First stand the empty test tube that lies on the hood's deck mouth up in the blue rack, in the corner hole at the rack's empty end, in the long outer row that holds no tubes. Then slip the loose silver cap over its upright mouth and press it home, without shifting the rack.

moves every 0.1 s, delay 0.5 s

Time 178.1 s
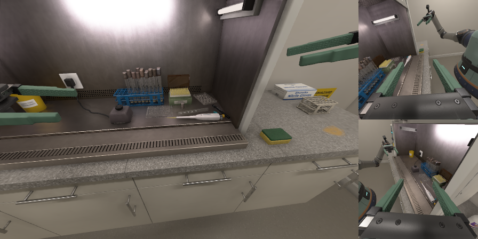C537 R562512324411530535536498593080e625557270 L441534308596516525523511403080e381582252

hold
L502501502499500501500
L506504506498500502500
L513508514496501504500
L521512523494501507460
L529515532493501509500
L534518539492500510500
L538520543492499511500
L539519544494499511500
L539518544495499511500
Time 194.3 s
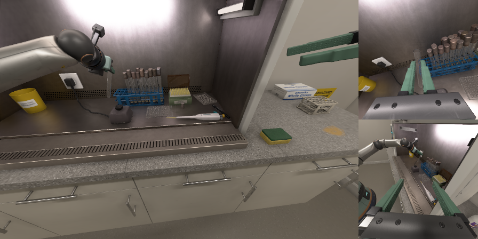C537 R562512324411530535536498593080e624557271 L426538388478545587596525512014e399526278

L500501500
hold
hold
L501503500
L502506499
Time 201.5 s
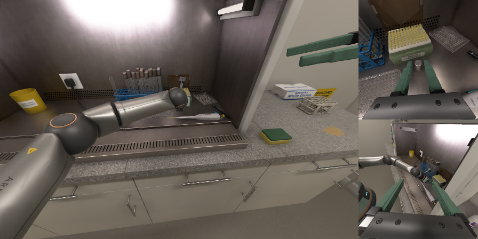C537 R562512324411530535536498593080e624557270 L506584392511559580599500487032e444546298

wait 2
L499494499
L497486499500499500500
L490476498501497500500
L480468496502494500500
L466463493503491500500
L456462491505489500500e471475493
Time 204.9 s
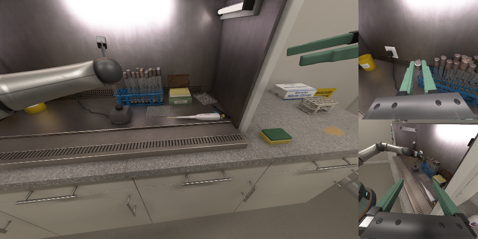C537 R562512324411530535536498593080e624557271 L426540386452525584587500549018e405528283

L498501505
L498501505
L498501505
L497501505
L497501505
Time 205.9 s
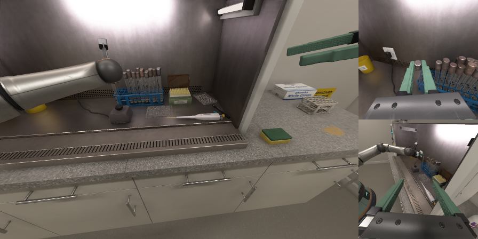C537 R562512324411530535536498593080e624557271 L423541391452525584587501549018e407529285

L498501505
L497501505
L497500504
L498500504
L499500504
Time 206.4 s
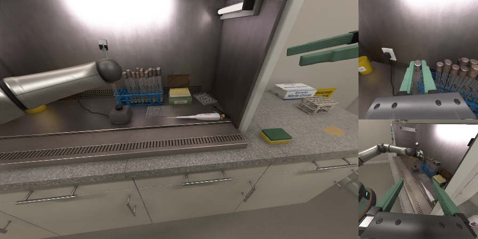C537 R562512324411530535536498593080e624557271 L422542394452525584587501549018e408530285

L499501503499500499500
L498501502497500499500
L498501502496500498500
L499501502494500496500
L499501502491500495500
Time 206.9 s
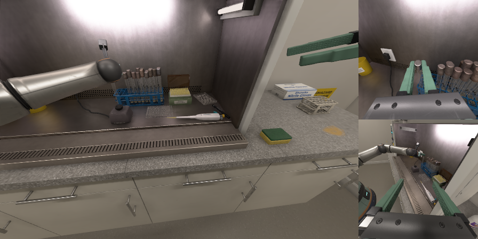C537 R562512324411530535536498593080e624557271 L420542396452525584587501549018e409531286

L499501502489501494500
L499501502488501493500
L499502501488503493500
L500502501488507494500
L500502502490512495500
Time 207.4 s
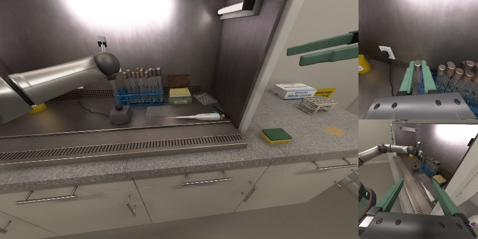C537 R562512324411530535536498593080e624557271 L420543397453532582587501549018e410530287

L500501502493516496500
L500501501496518497500
L501501500499519499500
L501501500500519500500
L501500500500519500500
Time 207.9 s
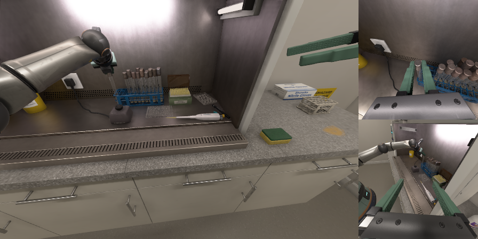C537 R562512324411530535536498593080e624557271 L419544398462555575590501544018e416528289

L501500500501519500500
L501501500501518500500
L502501500500517500500
L501500499500513500500
L501501499
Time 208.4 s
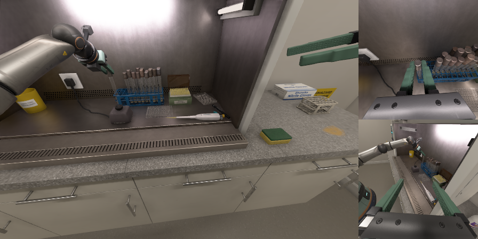C537 R562512324411530535536498593080e624557271 L420544399494562578600500508018e408531286

L500502499501496501500
L500502500501488501500
L499503499500484501500
L500504499500485500500
L500505499501491500500
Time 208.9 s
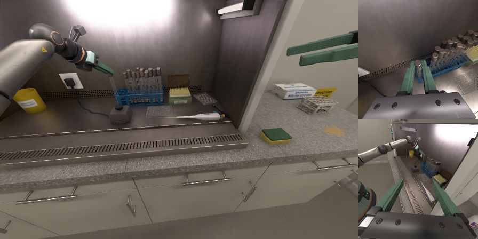C537 R562512324411530535536498593080e624557271 L420544398517561577598499480018e406534286

L500506500
L500508500
L500508500499500500500
L500510501
L500507501
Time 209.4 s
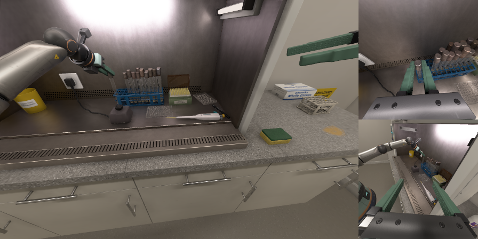C537 R562512324411530535536498593080e624557271 L420546398499560580600500501018e404533284

L500505500
L500506500
L500507500
L500507500e498498498
L500509500e498500499
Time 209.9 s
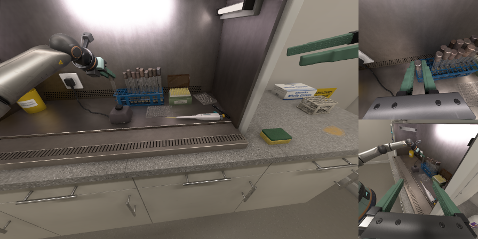C537 R562512324411530535536498593080e624557270 L420549398498560580600501502018e403534284

L500511501
L499513501
L499516501
L499518502
L499502502499500500500
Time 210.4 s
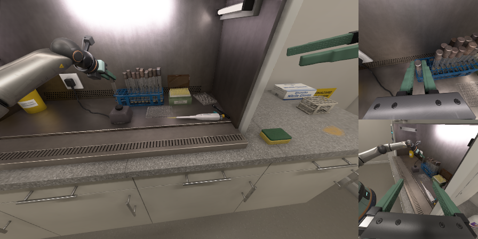C537 R562512324411530535536498593080e624557271 L420551398498559580600501502018e402535284

L499502502498500500500
hold
hold
hold
hold
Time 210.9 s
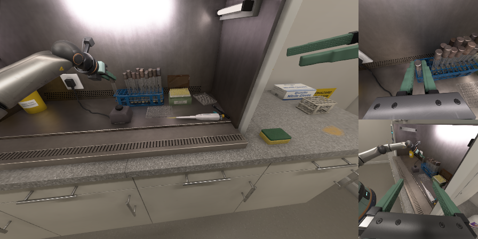C537 R562512324411530535536497593080e624557271 L420551398498558582600501502018e401536284

L499502500499499500516
L499503500498499500500
hold
hold
L501498499
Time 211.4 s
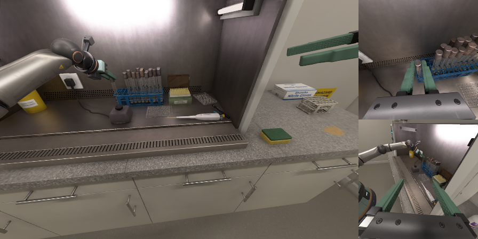C537 R562512324411530535536498593080e624557271 L421551398498559581600501502018e402535283

L501496496
L500492490
L500483480
L500474470
L501469465
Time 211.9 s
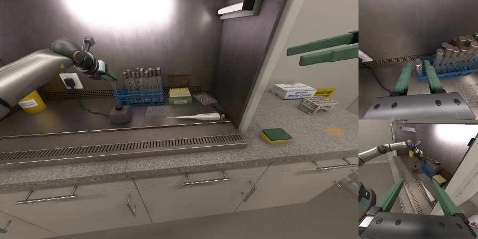C537 R562512324411530535536498593080e624557271 L420552398497560580600501503034e402535284

L501468464
L501476473
L501484482
L500493492
hold
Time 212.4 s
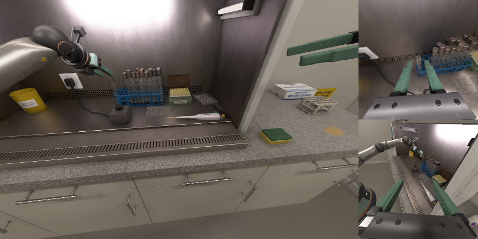C537 R562512324411530535536498593080e624557270 L421542387497560580600501503034e397532278

L500499500
hold
hold
hold
hold
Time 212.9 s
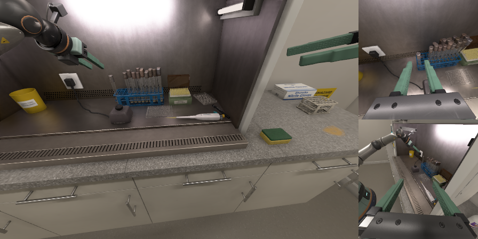C537 R562512324411530535536498593080e624557271 L421533377497560580600501503034e392528272

hold
hold
hold
hold
hold
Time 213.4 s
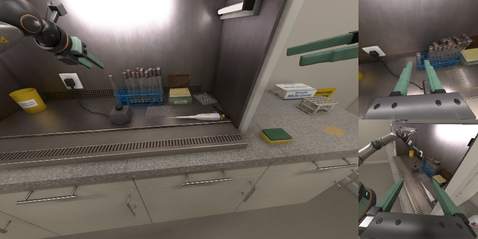C537 R562512324411530535536498593080e624557271 L421532377497560580600501503034e392528272

hold
hold
hold
hold
hold
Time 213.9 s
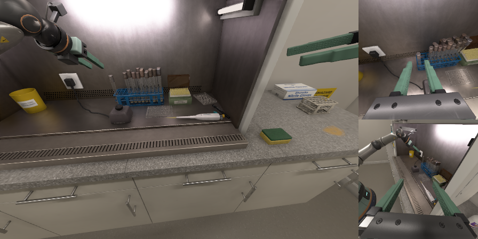C537 R562512324411530535536498593080e624557270 L421532377497560580600501503034e392528272

done
